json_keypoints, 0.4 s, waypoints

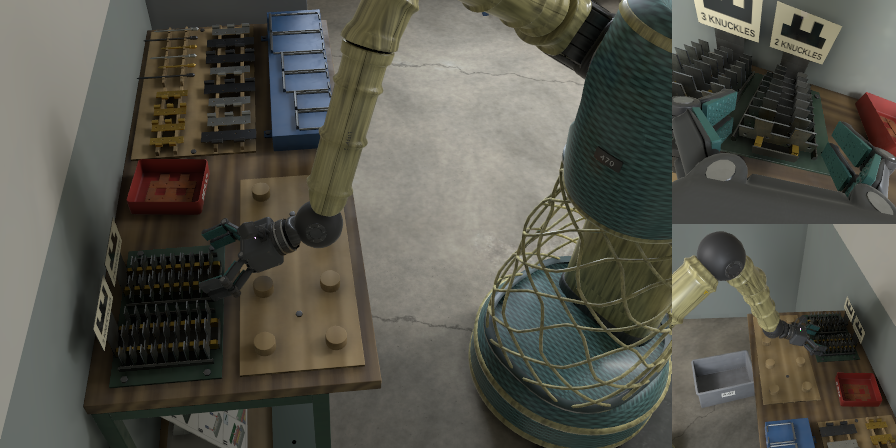R 919 -318 43, 78 -48 -40, -52 -85 0, 112. Camera 1198 470 1038, -40 -54 -74, -80 60 -1
{"arm": {"points": [825.8, -260.9, 91.3, 953.9, -262.2, 42.8, 884.9, -374.7, 43.2]}}

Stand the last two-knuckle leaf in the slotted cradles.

{"arm": {"points": [803.6, -246.1, 121.9, 931.7, -247.4, 73.4, 862.6, -359.9, 73.8]}}
